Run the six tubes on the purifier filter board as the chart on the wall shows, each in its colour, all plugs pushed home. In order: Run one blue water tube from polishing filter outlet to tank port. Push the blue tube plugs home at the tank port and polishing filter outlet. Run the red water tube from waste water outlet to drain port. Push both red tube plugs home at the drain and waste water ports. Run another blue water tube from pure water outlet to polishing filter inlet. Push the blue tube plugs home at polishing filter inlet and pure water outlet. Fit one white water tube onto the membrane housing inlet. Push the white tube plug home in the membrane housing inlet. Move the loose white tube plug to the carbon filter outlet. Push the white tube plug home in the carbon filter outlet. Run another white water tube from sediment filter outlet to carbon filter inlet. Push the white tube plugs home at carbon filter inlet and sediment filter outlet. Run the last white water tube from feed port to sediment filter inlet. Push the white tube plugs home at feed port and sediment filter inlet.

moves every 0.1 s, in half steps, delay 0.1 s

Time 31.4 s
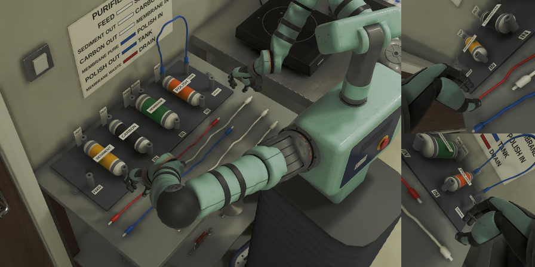C551 R538823563503600508416499554025t512521604i518558605m504558605e596723576 L458823458491599490584502445025t513480605i518442605m503442605e489733392

B490530486
B486542480
B484550477
B483552476
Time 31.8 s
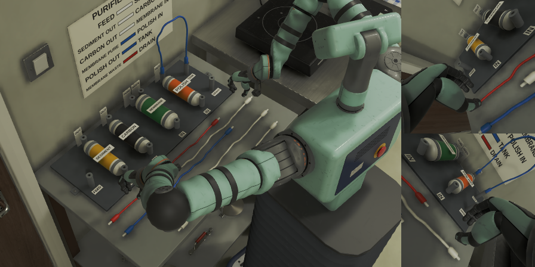C551 R536823554503600507419499558025t512521604i518558605m504558605e593723561 L451822453490599490581502441025t513480605i518442605m503442605e476732383

R500498500502500499500 B484549477
B486542480
B490530485
R509500509 B495515492
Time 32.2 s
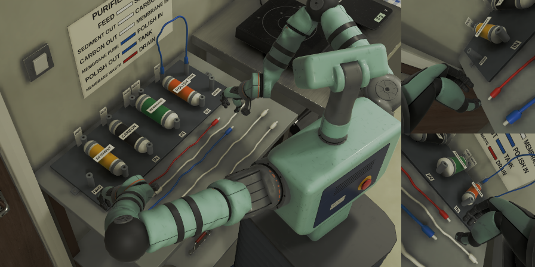C551 R529822538505600508423499563025t512521604i518558605m504558605e589723545 L437823443490599491577502436025t513480605i518442605m503442605e461733374

hold
hold
hold
hold
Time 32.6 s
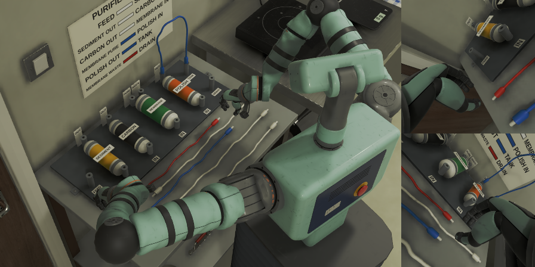C551 R530823538504600507423499564025t512521604i518558605m504558605e589723544 L438822444490599491576502435025t513480605i518442605m503442605e460733374

hold
hold
hold
hold
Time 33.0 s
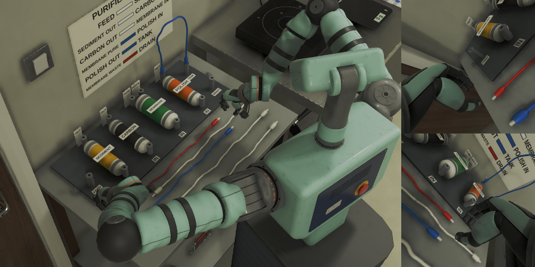C551 R529822537505600508423499564025t512521604i518558605m504558605e588723543 L437823442490599491576502436025t513480605i518442605m503442605e460733373

R504500505 L504496502
R494508509 L503506500
R483516517 L500516500
R474526529 L497526502
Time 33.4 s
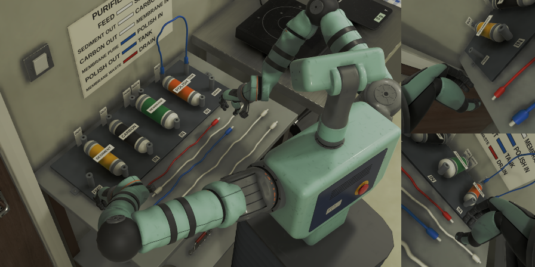C551 R528824539505600508423499564025t512521604i518558605m504558605e587726544 L437824443490599491576502435025t513480605i518442605m503442605e460734374

R469530535 L498530504500498500500
R473528532 L499526506498498501500
R482518523 L501516504
R493508510 L503506500
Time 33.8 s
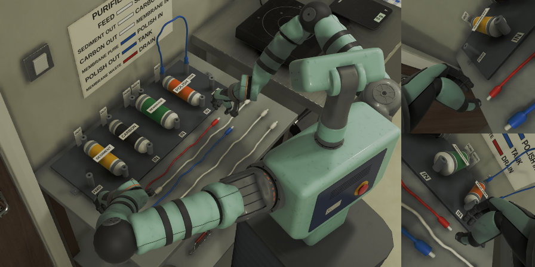C551 R521831546505600507423499564025t512521604i518558605m504558605e584732544 L436831444490599490577501436025t513480605i518442605m503442605e457740376

hold
R504496499
hold
hold
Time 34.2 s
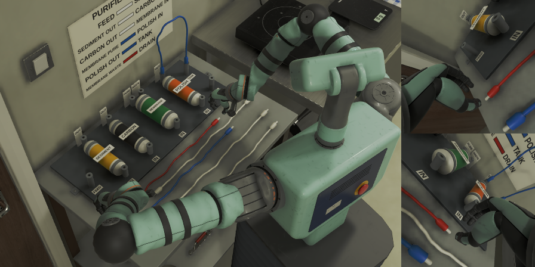C551 R521831546505600508423499564025t512521604i518558605m504558605e584733544 L436831444490599490577502436025t513480605i518442605m503442605e457740376

R502498499e517520513
Re540548528
Re549562531
Re548564525
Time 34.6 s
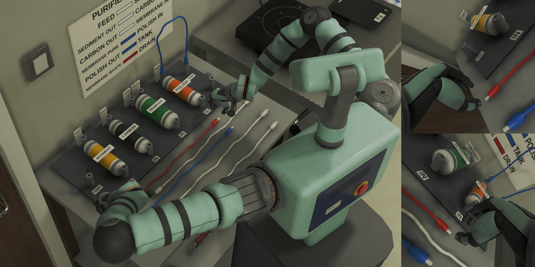C551 R520831546505600508423499564025t512521604i518558605m504558605e591741549 L436831444490599490577502436025t513480605i518442605m503442605e457740376

R503498500500498503500e546568519
Re535558511
hold
hold
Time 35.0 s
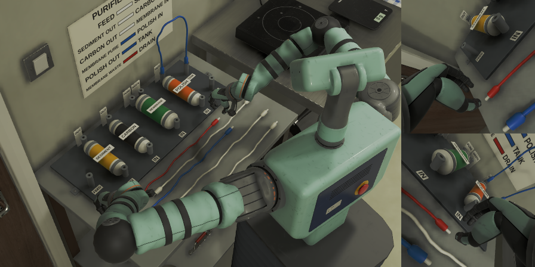C551 R521831547504600507423498564025t512521604i518558605m504558605e598751551 L436831444490599490577502436025t513480605i518442605m503442605e457740376

R494518485 L507520507t500499500m500501500
R486540473502498499500t500501500 L516542516t500498500i500501500
R485544476t501505499i500497499m500499500 L516544516t500494499i500503500m500502500
R490538483t500501500i500499500 L512538513t500499500i499500500m500501500
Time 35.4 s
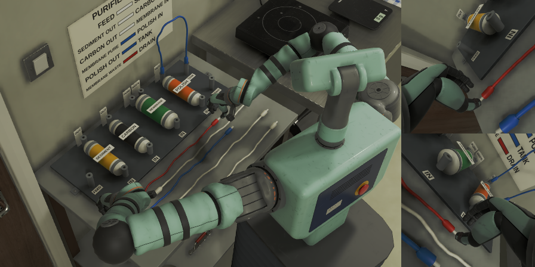C551 R518837543505600508422499563025t512521604i518558605m504558605e594757549 L438837446490599490577501436023t513478605i518443605m503443605e455747379

R497528492t500503500i500498500 L509528509t500495499i500503500m500502500
R500518497t501507498i500496499m500498499 L507518503t500501500i500501500m500501500
R504508499t500499500i500501500m500501500 L504508499t500497499i500503499
Rt500502500i500498500m500499500 Lt500502500i500500501
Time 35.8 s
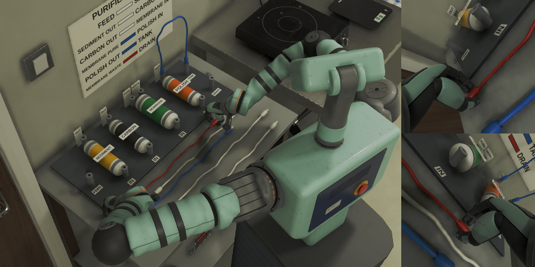C551 R517843542505600508422498563017t513526603i518555604m504557604e593762548 L439843448489599490577502436018t513475604i517445605m504445605e454752380

Rt500505499i500497499m500498500
R500500500t501509498i500494499m500496500 Lt500500501i500501500m500503500
Lt500497501i500506500m500505500
Ri500495499m500497499 Lm500505500
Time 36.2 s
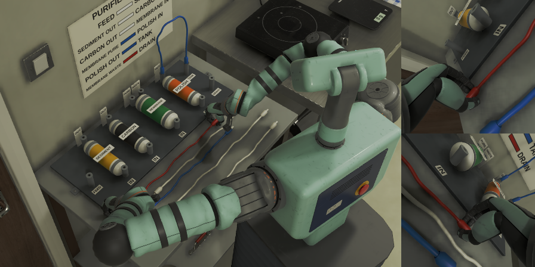C551 R517844542504600508422498563012t513529603i518553604m504555605e593762548 L439843448489599490577502436018t513476604i517445605m504446605e454752380

Rt501507498i500495499 Lt500495500m500505500
Lt500498500i501508499m500505500
Rm500498500 Lt500499500i501509499m500500499
Ri500495499 Lm500499499
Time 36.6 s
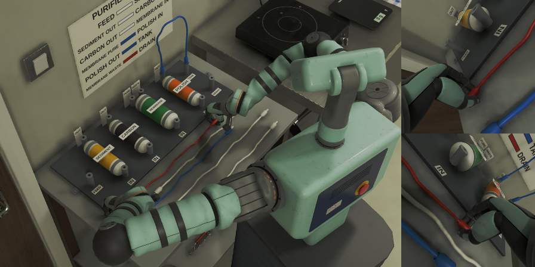C551 R517843542504600508422498563012t513529603i518552604m504554604e593762548 L438843448489599491577502436012t513474605i518449606m503450606e454752380

Rt501508498 Lt500493498i500505498m500502499
Lt501487496i499507497m500505499
Lt502484495i499509496m500506499
Ri499494498m500497499 Li499510496
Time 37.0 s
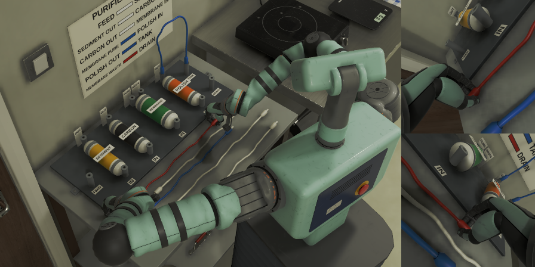C551 R517843542504600508422498563011t513529603i518552605m504553605e593762548 L439843448489599491577502436010t513473605i518450606m503450605e454752380

hold
Lm500506498
hold
hold
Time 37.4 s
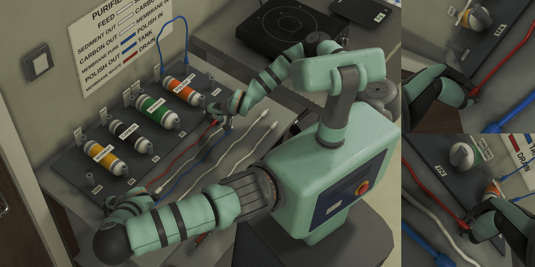C551 R517843542504600508422498563011t513529603i517552604m503553605e593762548 L439843448489599490577502436010t513473605i518450606m503450606e454752380

R502478496496502505500 L506482498506498498500
R501456494491504514500 L507460503514494495500
R504438502482506526500 L504436516527488490500
R511428509474510536500 L504424529541482485500
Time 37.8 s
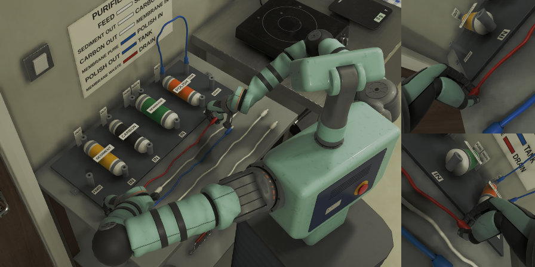C551 R516838541497600503424496565011t513529603i517552604m503553605e599759551 L439838449492600498579505439010t513473605i518450606m503451606e456746377

R517432517470512541500e580492519 L501430536546480484500
R518444522469514542500e584500514 L496442540546480484500
R516452523469514542500 L493450545547480483500
R515456524469512542500 L495456551547480483500
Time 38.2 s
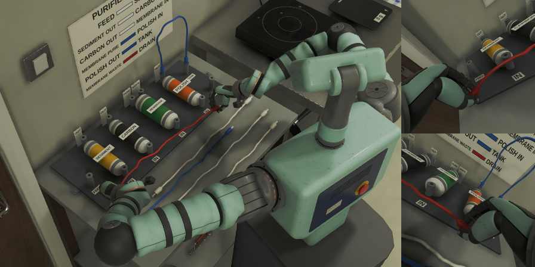C551 R518824544467593483433489573011t513529603i517552604m503553604e617759554 L439824459502595531588513455010t513473605i518450606m503451606e458741375

R516460526470512541500 L497460557547482483500
R517464527469514542500 L498462563548480485500
R515468528469514542500 L501464573548480485500t500486496i499509497m501505497
R514470529469512542500 L504468581546480484500e490584520
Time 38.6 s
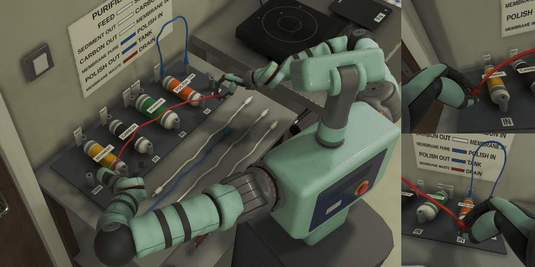C551 R520815550438572469444488582011t513529603i517552604m503553604e633768551 L438815473506577563595514474010t513473605i518450606m503451606e456748377

R511476532472512543500 L509472595546480484500e495622528
R506480533470514541500 L512478605546480484500e510660542
R502486533472514537500t500509497 L515484610542482487500e532680561
R497490534476512535500 L517486613539484489500e555680586
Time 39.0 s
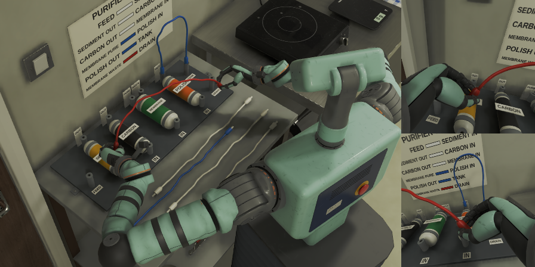C551 R521809556418542463455492589011t513529603i517552604m503553604e640783544 L439809496504551586599507491010t513473605i517451606m503451605e458780386

R497492534478510531500 L521490615535484490500e576664608
R496494535482508526500 L524492616527486490500e590638625
R494496536485508521500 L525494617523490494500e597606635
R492498540491506514500 L527496619516492496500e588566636
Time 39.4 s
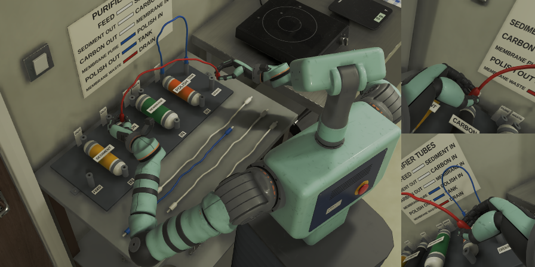C551 R520807564409518464462497593011t512529603i517552604m503553604e638794538 L443807521497530595600500503010t512473605i517451606m503451605e476809412

R489496543495504511500 L528498618510496497500
R487498544496502508500 L528498618506498498500e553500625
R487504544496502505500 L528502618504498499500e554486623
R490508544 L527508613503498500500e543468614
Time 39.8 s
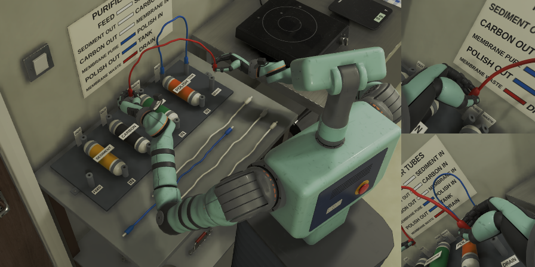C551 R517807574407510465464499593011t513529603i517552604m503553604e632794539 L448807548495522597600496506010t512473605i517451606m503451605e489811439

R495514538 L521514591
R497518527500502500500 L514516561
R499510513 L509508530
L505500506
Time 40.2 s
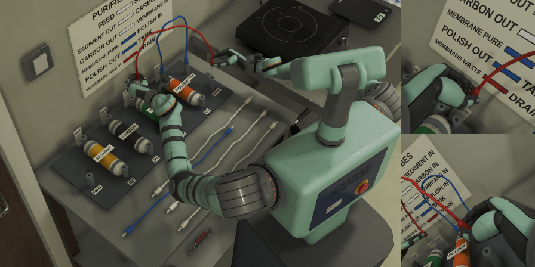C551 R516811583407509466465500594011t513529603i517552604m503553604e627794540 L452811566494522597600497507010t512473605i517451606m503451605e494805453

hold
hold
hold
hold
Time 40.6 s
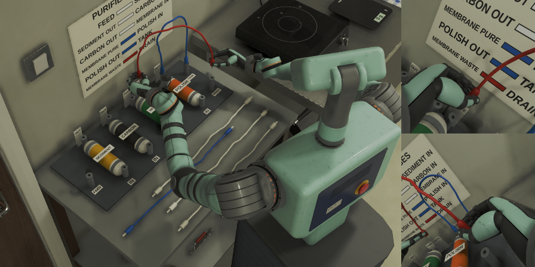C551 R516811583406509466466499594011t513529603i517552604m503553604e627794540 L452811566494522597600497507010t512473605i517451606m503451605e494805453

R498498497 L498496497
R496496495 L496496495
hold
hold
hold
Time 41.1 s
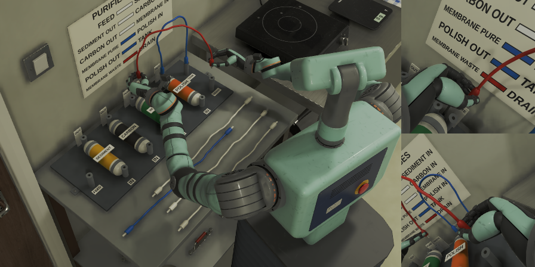C551 R515811582406509466466499594011t513529603i517552604m503553604e627794540 L451811566494522597600497507010t512473605i517451606m503451605e493805453

R504518495504498502500 L501518494501502504500
R506540491508498504500 L503538493500504510500
R504544492507500503500 L504542492500502510500
R504536495 L503536493
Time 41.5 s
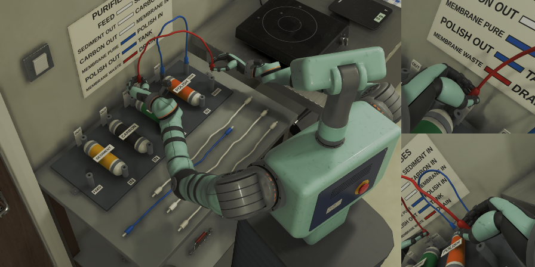C551 R516818582407509465465495594011t513529603i517552604m503553604e625799536 L452818565494522597600502505010t512473605i517451606m503451605e495806452

R502522496503500500500 L502524496501502502500
R499512496 L500512497
R500504497500500500500 L500504497
R500500497 L500500497t502486495i500507497
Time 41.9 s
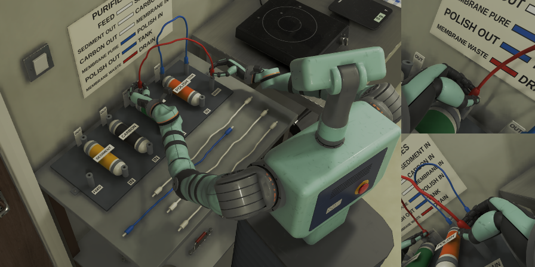C551 R516822581407509465465494593011t513529603i517552604m503553604e623801535 L452822565495521598600503504010t512473605i517451606m503451605e495806452

R500500497 L500500497
R499500498 L499500498
R500500497 L500500497
R502500496 L502500496
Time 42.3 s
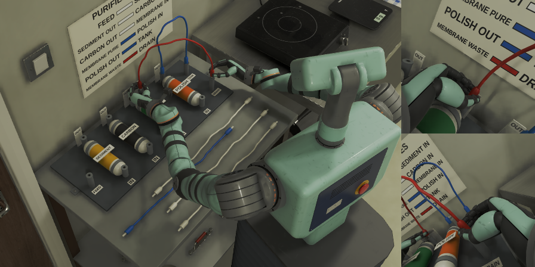C551 R516823581407509465465494593011t513529603i517552604m503553604e623801535 L452823565495521598600503504010t514473605i518450605m503451605e495806453

R500500497 L502500496
R499502498 L500500497
hold
hold
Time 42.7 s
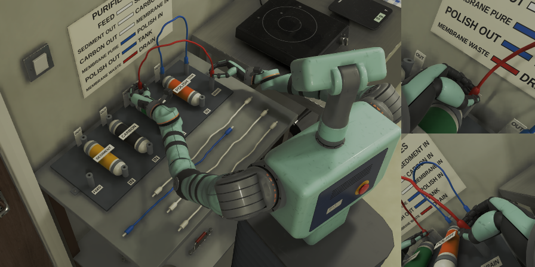C551 R516823581407508465465494593011t513529603i517552604m504553605e622801534 L452823565495521598600503504009t514473605i518450605m504451605e496806453

hold
R502498499
hold
L499500498t499487496i499509498m500506498
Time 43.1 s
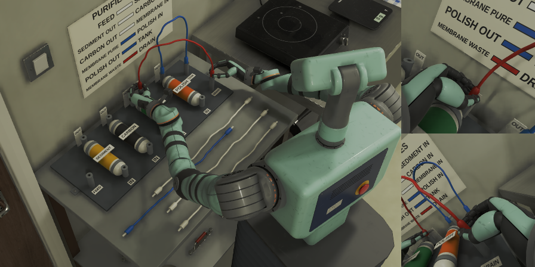C551 R516823581407508465465494593011t513529603i517552604m504553605e622801535 L452823565495521598600503504009t514473604i518450605m504451605e496806453

L498500501
L499500498
L503502493
hold
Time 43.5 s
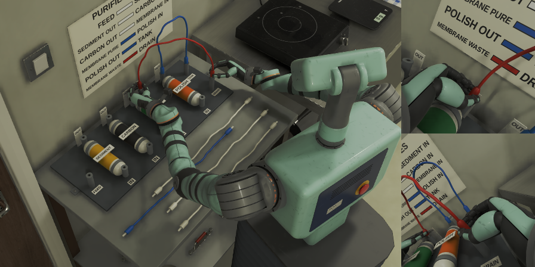C551 R516823581407508465465494593011t513529603i517552604m504553605e622801535 L452823565495522598600503504010t514473605i518450606m503451605e496806453

L500502497
L499502498
hold
L500504497
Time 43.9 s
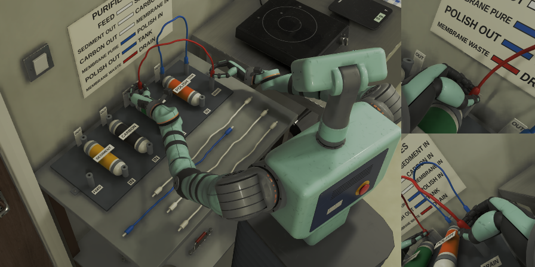C551 R517823581407508465465494593011t513529603i517552604m504553605e622801535 L452823565495522597600503504010t514473605i518450606m503451605e496805453

hold
Lt498487496m501507497
hold
Rt501510497i500493499 Lt498486495i500509496
R497502500t502517493i500488496m500495498 L499504498501498502500t499478491i499514494m500509495
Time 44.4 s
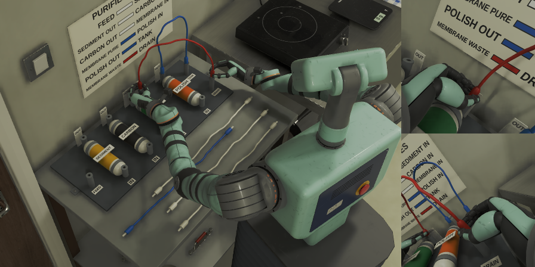C551 R517823581407508465465494593011t513529603i517552604m504553605e622801535 L452824565496522597600503504010t514473605i518450606m504451605e496805453

R496504501t503522490i500485494m500493498 L497506500t500473488i499518492m500511494
R498506501t502522490i500484494 L499508498500500500500t500473488
R504508499t502522490 L504510495500500500500
R502508499m500493497 L501510494501498502500i495516493
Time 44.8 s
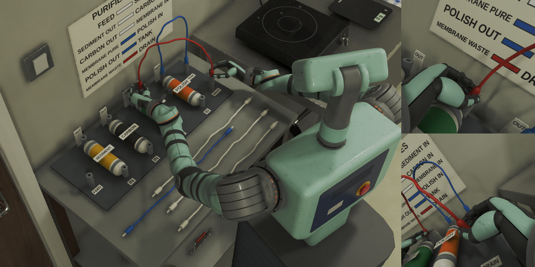C551 R517824581407508465465494593009t514530603i519552605m503553605e621801534 L452824565496524597600503504008t515473605i522452605m504452604e496805454

R497508500 L498510497501498502500t501472487i494517492m500508497
R496510501i497484493 L498512497500498500500
R497512502 L499514498500498500500
L499512498501498502500
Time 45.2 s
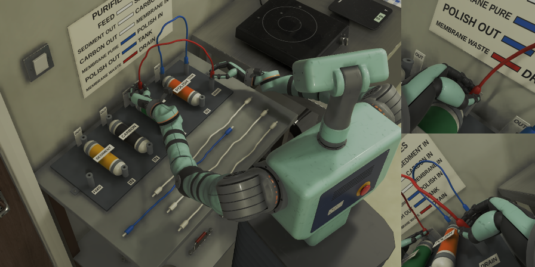C551 R517825581407508465465494593009t515531603i520552605m503553605e620801534 L452825565495526596600502504008t517473605i522451606m504452605e496805455

hold
hold
Rt499521491i497483493
hold
